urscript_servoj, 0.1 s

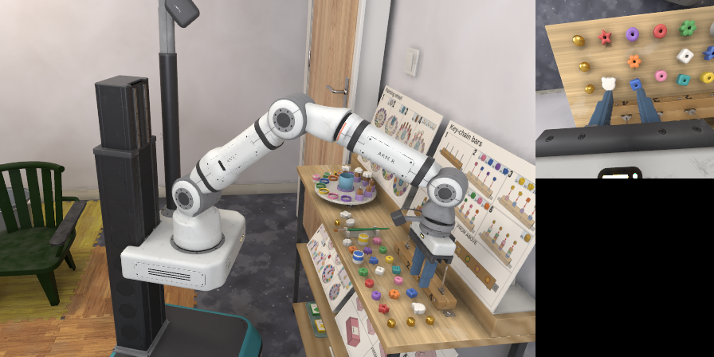R joints 20 41 68 -1 74 143, 681 -201 74, -8 -1 -100, -29 96 2, 34. Torso joints 290. Base. Camera 473 -1038 655, -16 90 -41, 98 18 2
servoj([0.3423, 0.7162, 1.1885, -0.0120, 1.2976, 2.5025])
rq_move(176)
set_torso([0.290])
set_base([0.000, 0.000, 0.0000])

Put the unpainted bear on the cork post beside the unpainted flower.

servoj([0.3737, 0.7849, 1.1388, -0.0248, 1.2899, 2.5989])
set_base([0.000, 0.000, 0.0001])
